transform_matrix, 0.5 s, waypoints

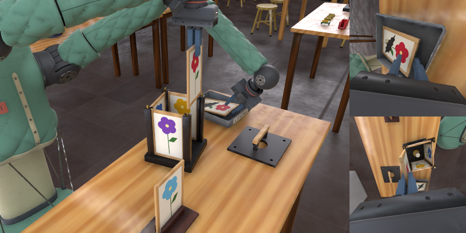R 705 374 371, 1 -1 -100, -93 -38 0, 5. L 633 675 43, -61 -6 -79, 78 7 -62, 32. Camera 1254 -232 657, -62 59 -52, 70 71 -2
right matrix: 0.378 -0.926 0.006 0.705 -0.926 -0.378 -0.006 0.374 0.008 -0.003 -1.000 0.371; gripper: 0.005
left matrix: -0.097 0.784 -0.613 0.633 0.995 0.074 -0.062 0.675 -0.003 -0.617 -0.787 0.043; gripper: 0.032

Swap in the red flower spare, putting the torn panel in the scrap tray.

right matrix: 0.386 -0.922 0.005 0.702 -0.922 -0.386 -0.007 0.375 0.008 -0.002 -1.000 0.349; gripper: 0.000
left matrix: -0.097 0.784 -0.614 0.633 0.995 0.074 -0.062 0.675 -0.003 -0.617 -0.787 0.043
